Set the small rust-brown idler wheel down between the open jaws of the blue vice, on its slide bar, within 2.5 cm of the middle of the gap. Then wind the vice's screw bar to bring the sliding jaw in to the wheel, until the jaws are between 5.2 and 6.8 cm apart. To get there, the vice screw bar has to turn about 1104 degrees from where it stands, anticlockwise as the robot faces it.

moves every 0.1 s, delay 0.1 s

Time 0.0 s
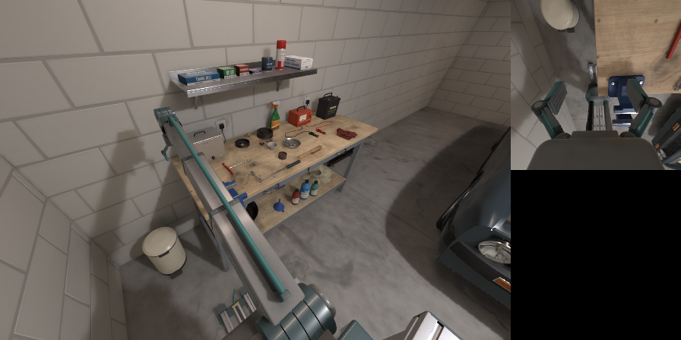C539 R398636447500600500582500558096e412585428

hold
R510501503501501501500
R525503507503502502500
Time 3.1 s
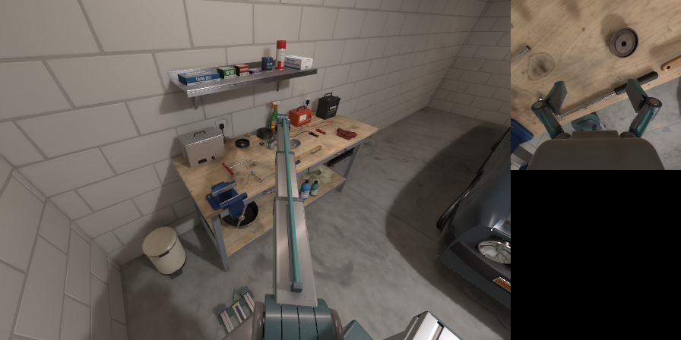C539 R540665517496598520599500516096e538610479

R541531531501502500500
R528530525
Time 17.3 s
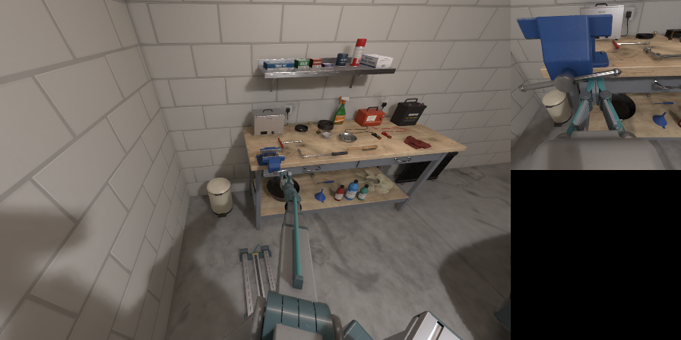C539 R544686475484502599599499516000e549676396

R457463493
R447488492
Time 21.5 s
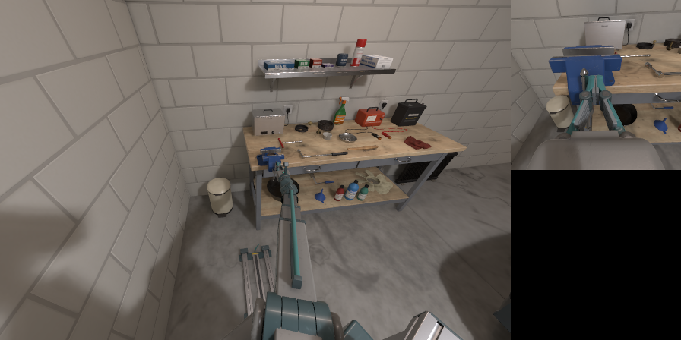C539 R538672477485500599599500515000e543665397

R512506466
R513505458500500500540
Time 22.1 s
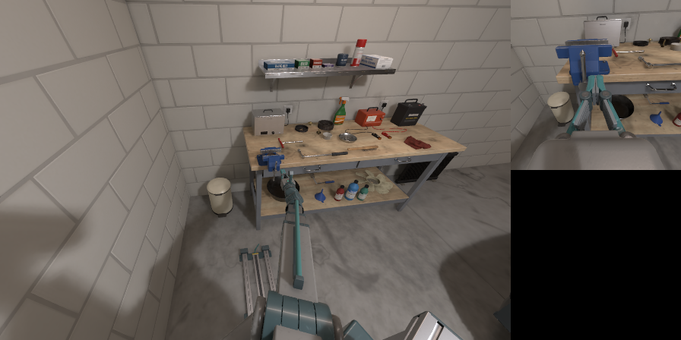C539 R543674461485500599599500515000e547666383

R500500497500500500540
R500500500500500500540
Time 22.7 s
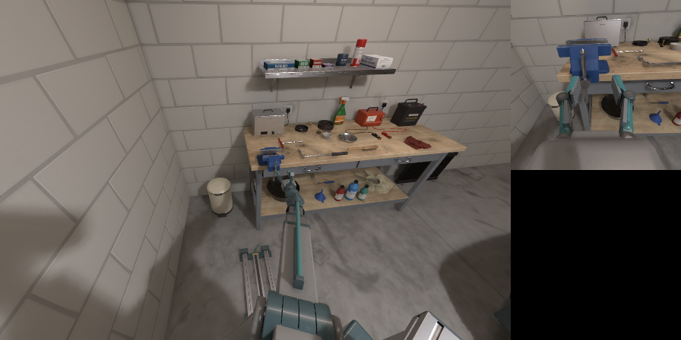C539 R543674459484500599599500516053e547666380

R500500500500500500529
hold
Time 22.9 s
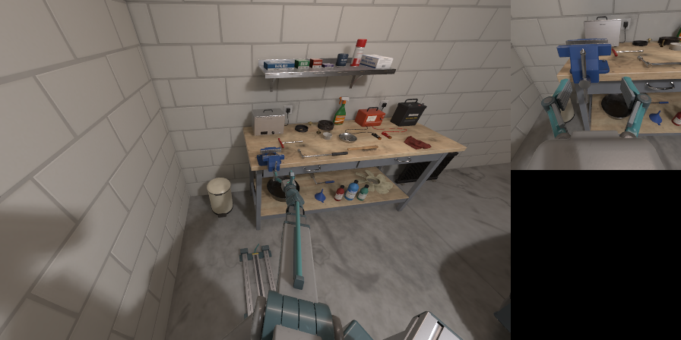C539 R543674459484500599599500516081e547666380

hold
hold
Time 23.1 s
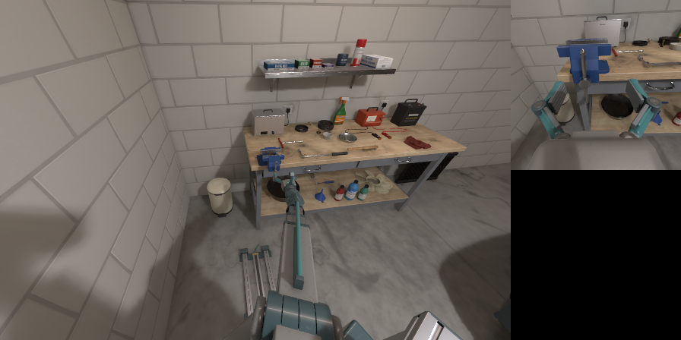C539 R543674459484500599599500516096e547666380

hold
hold
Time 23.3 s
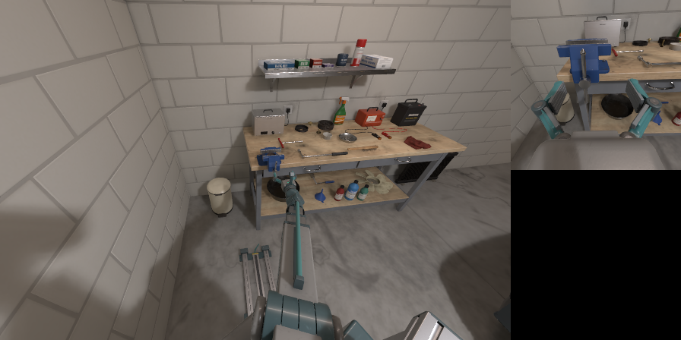C539 R543674459484500599599500516096e547666380

hold
hold
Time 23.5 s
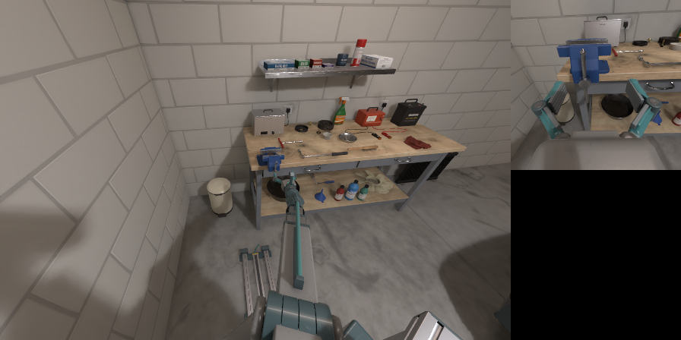C539 R543674459484500599599500516096e547666380

hold
hold
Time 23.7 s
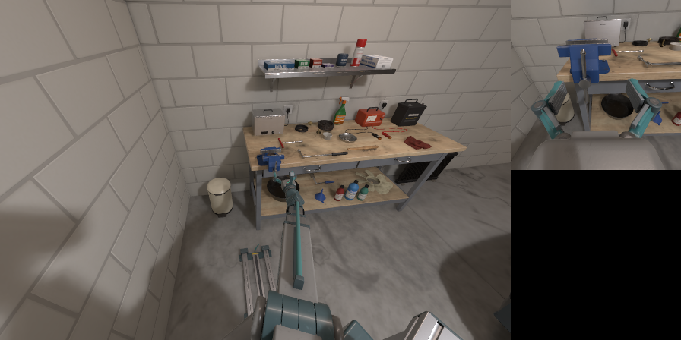C539 R543674459484500599599500516096e547666380

done
